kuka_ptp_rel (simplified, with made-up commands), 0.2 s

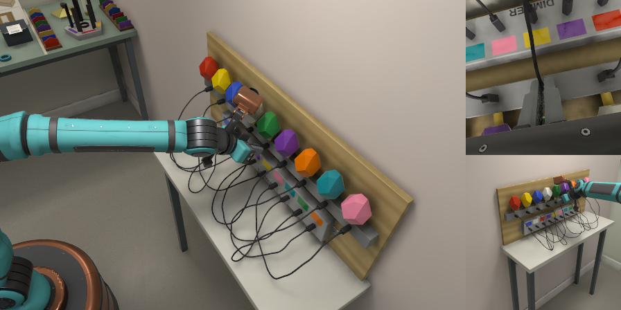R joints -1 7 95 32 32 -41, 884 82 1021, 74 30 -61, -38 93 0, 5. Camera 683 -623 1761, 13 68 -72, 98 -18 0

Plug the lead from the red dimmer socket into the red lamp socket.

PTP_REL {A1 0.40, A2 -1.05, A3 0.78, A4 -0.41, A5 1.16, A6 0.38}
GRIP(0.4)
